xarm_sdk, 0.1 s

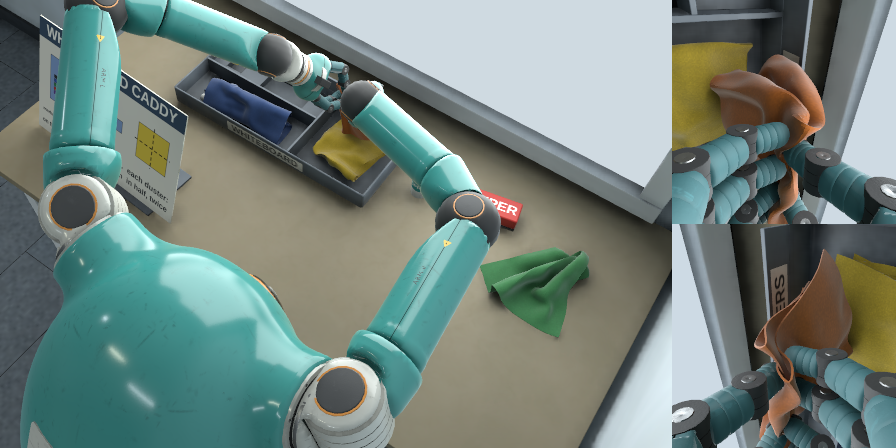R 655 129 152, 57 29 -77, -79 -6 -61, 0, tips 0 -7 146, 12 8 145, -12 7 148. L 650 189 155, 60 -24 -76, 79 4 61, 0, tips 0 9 145, 12 -5 145, -12 -5 146. Base. Camera -176 -375 1264, 44 30 -85, 60 -80 3
right.set_servo_cartesian([655.2, 129.0, 152.3, -141.4, 11.2, -77.0])
right.set_gripper_position(0)
right.move_thumb(0.0, -6.9, 145.6)
right.move_index(11.5, 8.1, 145.3)
right.move_middle(-11.5, 7.3, 148.1)
left.set_servo_cartesian([649.5, 189.1, 154.8, 141.6, 12.8, 83.3])
left.set_gripper_position(0)
left.move_thumb(0.0, 8.6, 144.7)
left.move_index(11.5, -5.1, 145.2)
left.move_middle(-11.5, -5.4, 146.0)
base.move(0.0, 0.0, 0.0)

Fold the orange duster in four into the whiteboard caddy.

right.set_servo_cartesian([658.2, 129.1, 138.9, -139.6, 10.8, -76.7])
right.move_thumb(0.0, 19.3, 129.6)
right.move_index(11.5, -9.1, 137.5)
right.move_middle(-11.5, -17.3, 135.2)
left.set_servo_cartesian([652.5, 189.4, 141.3, 139.9, 12.5, 82.9])
left.move_thumb(0.0, -15.9, 130.0)
left.move_index(11.5, 11.9, 136.0)
left.move_middle(-11.5, 14.1, 135.5)
base.move(0.0, 0.1, 0.0)
